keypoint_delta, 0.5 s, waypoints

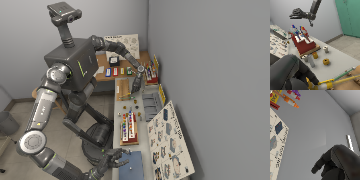R -71 694 286, 99 -16 -4, -3 -42 91, 9, tips 15 30 124, 16 64 125, 6 44 74, -10 41 66, -21 39 60. L -63 869 929, -34 89 -29, 6 33 94, 3, tips 15 -33 124, 16 -59 126, 6 -43 72, -10 -41 65, -21 -39 58. Base. Camera 928, -3 67 74, 100 4 0

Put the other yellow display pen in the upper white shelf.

R500500499501502497500499505t500500500i499500500m500500500r500500500l500500500 L499471499500499495501502503t501488497i502511496m500500498r500500498l501500497 B500500500
